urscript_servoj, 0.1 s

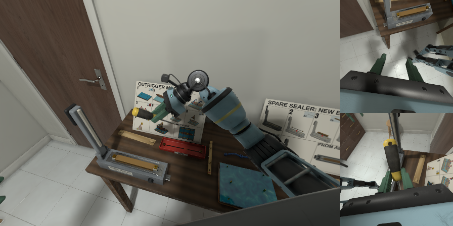R joints 62 19 -36 90 -97 86 -40, 502 -28 286, 0 76 -65, 100 0 0, 26. L joints 108 102 -96 129 -76 68 -31, 316 391 271, 27 -39 -88, -82 -57 0, 55. Torso joints 508. Base. Head -10 41. Camera 109 -15 641, 74 -14 -66, -18 -98 0
servoj([1.0875, 0.3368, -0.6207, 1.5765, -1.6915, 1.4946, -0.7058]) # right
rq_move(194) # right
servoj([1.8866, 1.7887, -1.6802, 2.2529, -1.3285, 1.1793, -0.5446]) # left
rq_move(128) # left
set_torso([0.508])
set_base([0.000, 0.000, 0.0000])
set_head([-0.1817, 0.7154])

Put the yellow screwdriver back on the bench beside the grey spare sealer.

servoj([1.0874, 0.3369, -0.6205, 1.5754, -1.6908, 1.4945, -0.7066]) # right
rq_move(255) # right
servoj([1.8860, 1.7864, -1.6803, 2.2523, -1.3289, 1.1791, -0.5437]) # left
set_head([-0.1827, 0.7142])
